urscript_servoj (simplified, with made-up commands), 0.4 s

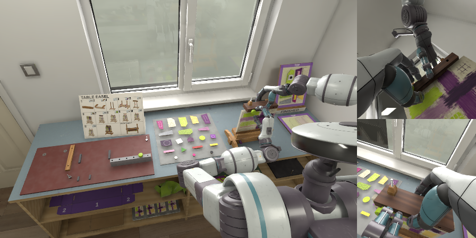R joints 137 52 -122 101 89 -35 50, 796 -190 322, -5 34 -94, 99 14 0, 54, tips 21 15 153, 29 89 155, 6 89 154. L joints 72 14 -83 101 -72 -84 78, 731 -149 310, 99 15 -8, -10 16 -98, 35, tips 21 -29 153, 34 -82 154, 9 -87 154. Torso joints 477. Base. Camera -179 419 1112, 74 -8 -67, -9 -100 2
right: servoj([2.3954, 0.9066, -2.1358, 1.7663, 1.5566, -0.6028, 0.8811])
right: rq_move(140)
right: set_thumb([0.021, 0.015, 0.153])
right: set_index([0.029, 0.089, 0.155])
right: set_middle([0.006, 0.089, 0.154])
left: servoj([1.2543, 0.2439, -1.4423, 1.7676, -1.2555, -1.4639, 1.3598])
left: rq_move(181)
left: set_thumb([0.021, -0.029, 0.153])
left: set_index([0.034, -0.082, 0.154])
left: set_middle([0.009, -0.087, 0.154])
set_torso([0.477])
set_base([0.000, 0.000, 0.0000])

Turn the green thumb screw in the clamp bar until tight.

right: servoj([2.3945, 0.9069, -2.1355, 1.7645, 1.5600, -0.6036, 0.8771])
right: rq_move(172)
right: set_thumb([0.023, 0.049, 0.147])
right: set_index([0.029, 0.067, 0.149])
right: set_middle([0.006, 0.078, 0.151])
left: servoj([1.2541, 0.3480, -1.4287, 1.8740, -1.2343, -1.4527, 1.3532])
left: rq_move(177)
left: set_index([0.034, -0.086, 0.154])
left: set_middle([0.009, -0.086, 0.154])
set_base([0.000, 0.000, 0.0002])
